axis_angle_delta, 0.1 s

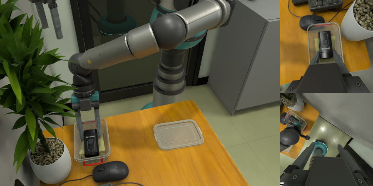R 463 -120 1061, 0 0 -100, 0 -100 0, 80. L 517 107 800, 21 32 -92, 84 -54 1, 43. Camera 750 585 1440, -51 -54 -67, -73 68 0

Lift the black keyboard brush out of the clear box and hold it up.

left position: 0.0 0.0 1.0; gripper: 3.3
